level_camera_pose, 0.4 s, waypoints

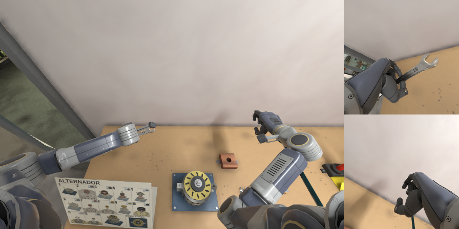R 391 531 383, 0 91 40, 1 -40 91, 17, tips 17 24 107, 17 69 108, 6 43 74, -10 40 66, -21 39 60. L -200 633 374, -2 100 1, 45 2 -89, 6, tips 18 -31 107, 18 -61 109, 6 -44 66, -10 -42 59, -21 -41 53. Base. Head 0 50. Camera 837, 0 77 64, 100 0 0
R598633346500591540501460591017t500500500i500500500m500500500r500500500l500500500 L450658344498600501545502411006t500500500i500500500m500500500r500500500l500500500 B500500500 E500500

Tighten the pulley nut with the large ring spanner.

R598633346500591541501459591017r500500499 L464651343499600502502502400000t500497498i501505498l501500500
